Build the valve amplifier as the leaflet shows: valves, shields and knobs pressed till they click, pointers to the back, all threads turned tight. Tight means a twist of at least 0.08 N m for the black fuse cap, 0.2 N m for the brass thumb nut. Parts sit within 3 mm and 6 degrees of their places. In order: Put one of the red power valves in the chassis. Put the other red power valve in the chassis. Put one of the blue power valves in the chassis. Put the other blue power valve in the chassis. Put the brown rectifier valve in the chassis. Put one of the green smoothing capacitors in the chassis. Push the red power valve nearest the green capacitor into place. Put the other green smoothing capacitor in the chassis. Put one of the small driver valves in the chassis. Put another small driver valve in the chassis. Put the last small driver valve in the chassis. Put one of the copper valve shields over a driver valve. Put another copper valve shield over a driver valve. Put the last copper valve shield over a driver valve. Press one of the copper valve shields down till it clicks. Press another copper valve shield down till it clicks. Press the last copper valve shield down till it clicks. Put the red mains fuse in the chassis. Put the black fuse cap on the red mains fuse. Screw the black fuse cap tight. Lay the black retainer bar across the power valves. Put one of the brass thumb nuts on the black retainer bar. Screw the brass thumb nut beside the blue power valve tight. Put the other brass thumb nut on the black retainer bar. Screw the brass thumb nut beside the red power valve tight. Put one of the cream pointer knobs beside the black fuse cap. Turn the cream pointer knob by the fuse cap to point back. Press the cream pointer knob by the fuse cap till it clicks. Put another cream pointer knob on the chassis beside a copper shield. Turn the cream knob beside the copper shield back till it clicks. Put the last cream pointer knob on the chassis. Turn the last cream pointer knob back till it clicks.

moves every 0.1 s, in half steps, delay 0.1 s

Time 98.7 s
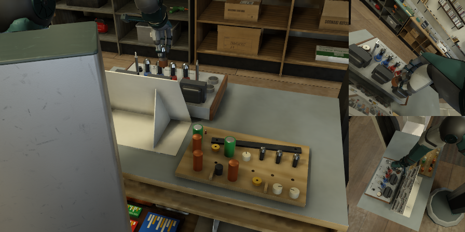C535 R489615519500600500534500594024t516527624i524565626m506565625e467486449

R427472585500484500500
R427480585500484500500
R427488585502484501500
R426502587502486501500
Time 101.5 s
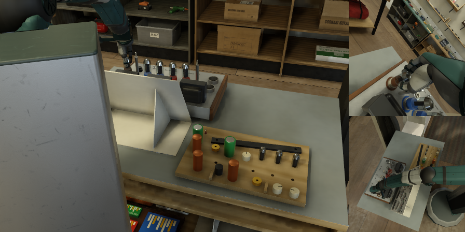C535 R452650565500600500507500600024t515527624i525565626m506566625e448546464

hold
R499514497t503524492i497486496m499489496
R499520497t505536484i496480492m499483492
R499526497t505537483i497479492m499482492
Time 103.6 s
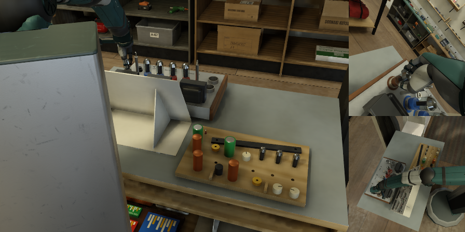C535 R452652565500600500507500600022t515527624i524565625m506564625e448548464

Rt501509498i500495499m500496499
Rt500499500i501501500m499501500
Rt500497500i500503500m500503500
Rt500496500i500505500m500505500
Rt500492500i499509500m500510500
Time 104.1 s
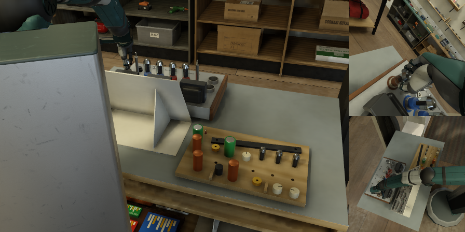C535 R452652565500600500507500600028t515525624i525568626m506567625e448547464

Rt500494500i499507499m500507500
Rt500497500i499504499
Rm501500500
Ri500499500
hold
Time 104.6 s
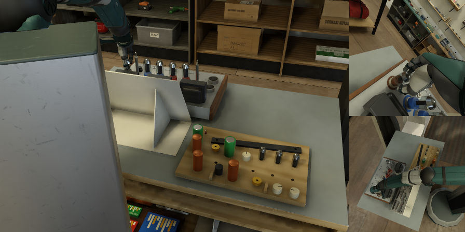C535 R452651565500600500507500600041t515519624i524575625m506575625e448547464

hold
R500484500
R500464500t500496500i500505500m500505500
R504436495500502500500
R513418486
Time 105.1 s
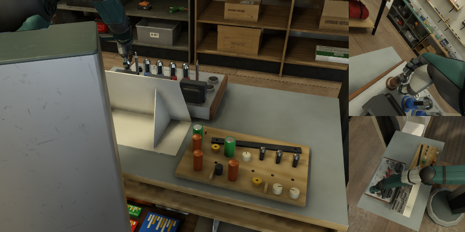C535 R452648565500600500507500600042t515518624i524575625m507575625e448543465

R530416463497506501500
R548432441497510501500
R561448425497512501500
R567464419496512500500
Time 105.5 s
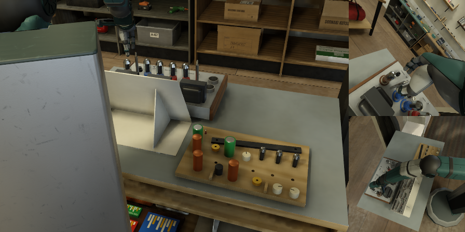C535 R458632558500600500512500599049t515515624i524579625m507579625e451518465

R569478418496512500500
R573484415496514500500
R574490413497516501500
R574494413497516501500
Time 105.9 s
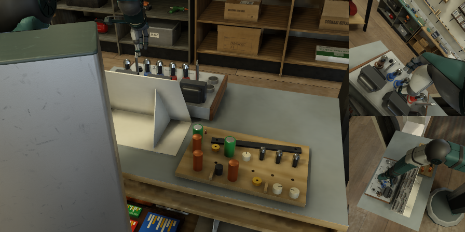C535 R472626540500600499521501598049t515515624i524579625m507579625e459502460

R574498413497516501500
R574500413497516501500
R574502413497518501500
R573502415497518501500
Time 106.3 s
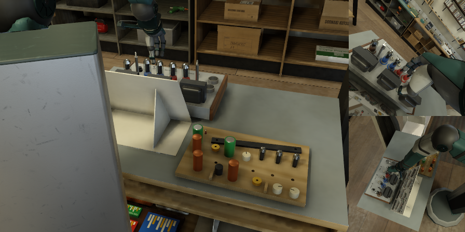C535 R487625522499600498533502594049t515515624i524579625m507579625e467494454

R574504413497520501500
R574506413497520501500
R574508413497520501500
R574510413497522501500
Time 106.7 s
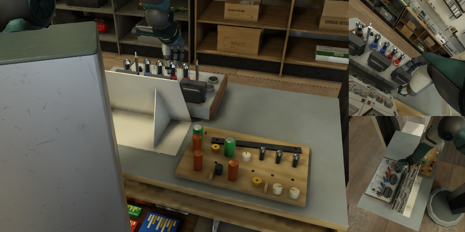C535 R501626504498600497547503588049t515515624i524579625m507579625e477491448

R574512413497522501500
R574516413497522501500
R574520413498524499500
R572524412500524500500
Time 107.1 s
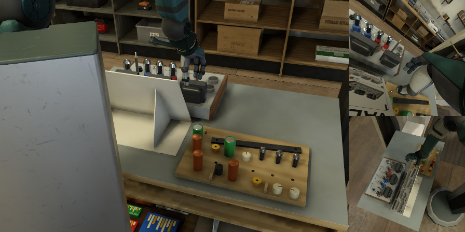C535 R516628486497600496560505580049t515515624i524579625m507579625e487490441

R571528414497524501500
R570536416497524501500
R566546420498522499500
R561558427500520500500
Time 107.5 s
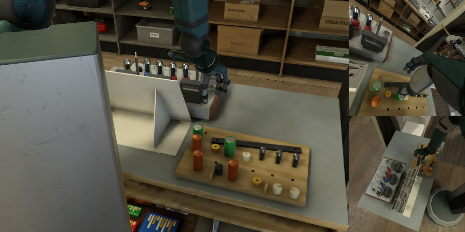C535 R530634468495600496574506567049t515515624i524579625m507579625e499494433

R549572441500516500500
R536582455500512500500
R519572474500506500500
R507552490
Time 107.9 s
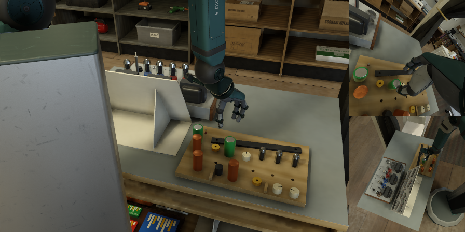C535 R541649456494600496581507558049t515515624i524579625m507579625e509508428

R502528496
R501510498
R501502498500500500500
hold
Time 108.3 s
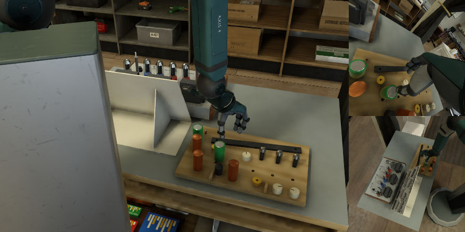C535 R541657454494600496582507557049t515515624i524579625m507579625e511515429

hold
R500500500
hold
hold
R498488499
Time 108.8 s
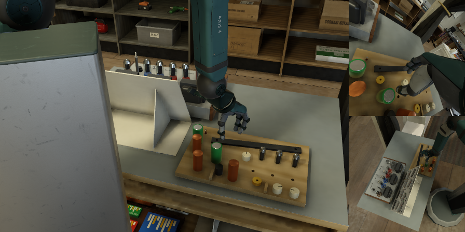C535 R542657454494600496582507557049t515515624i524579625m507579625e511515428

R493474497
R475468486
R460470477
R453470474500498500500
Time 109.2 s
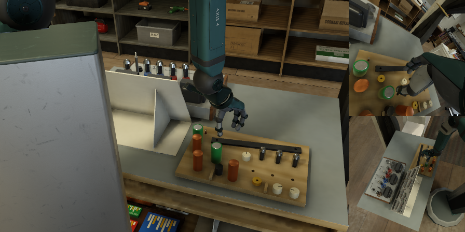C535 R538652452494600496582507557049t515515624i524579625m507579625e510511428

R456476475
R470502484
R485528493
R496542498
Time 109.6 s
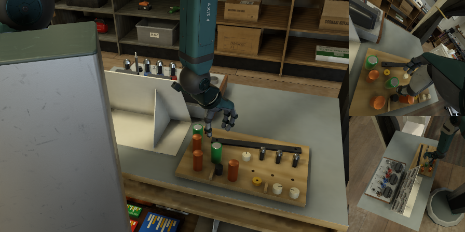C535 R530649448495600496582507558049t515515624i524579625m507579625e509506428

R500540500
R498526499
R500512500
hold
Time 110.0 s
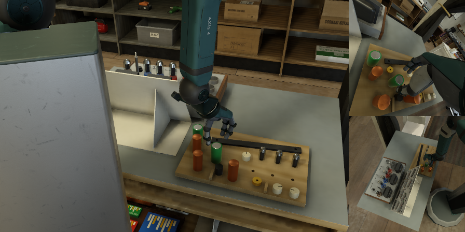C535 R530656448494600496581507558049t515515624i524579625m507579625e510513429

hold
hold
R498514499
R498530499
R500538500
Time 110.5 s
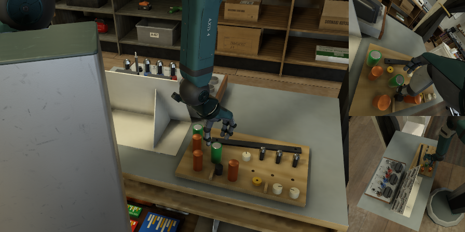C535 R530658448494600496581507558049t515515624i524579625m507579625e510515429

R500538500
R500526500
R500510500
hold
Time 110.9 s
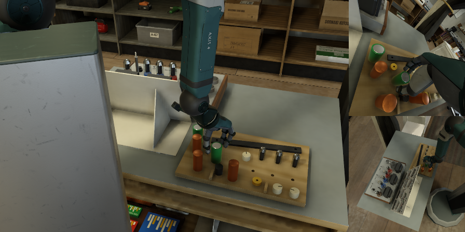C535 R530665448494600496581507558049t515515624i524579625m507579625e511522430

R500500500
Rt500512500i500488500m500488500
hold
Rt500502500i500499500m500498500
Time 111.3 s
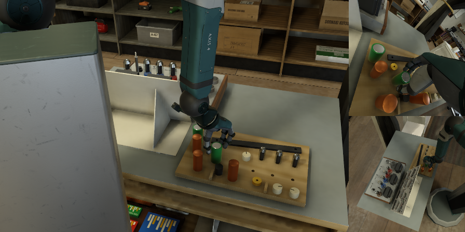C535 R530665448494600496581507558037t515521624i524573625m507573626e511523430

Rt501503499i499501499m500500499
Rt501508498i499498499m500498498
Rt501514497i499493499m500493498
Rt501511498
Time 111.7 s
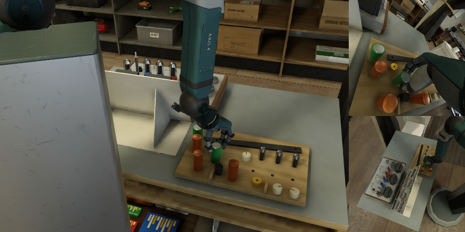C535 R530665448494600496581507558030t515526623i523571625m507571624e511523430

hold
hold
Rt501510498i500494499
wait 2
R499486502
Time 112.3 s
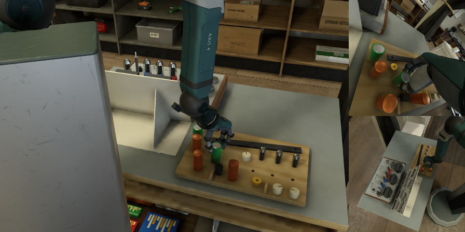C535 R530665448494600496581507558029t515526624i524570625m507570625e511523430

R499466506500498500500
R501444527500494500500
R501430549500490500500
R502430572500486500500
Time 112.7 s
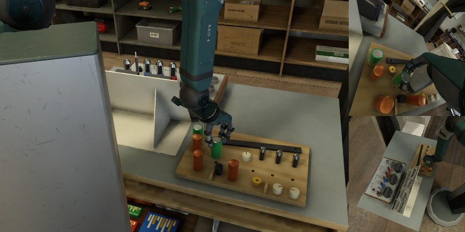C535 R530659450495600496580507559029t515526624i524570625m507570625e510516430

R502436587500484500500
R504444597500484500500
R503452598500484500500
R501458602500486500500
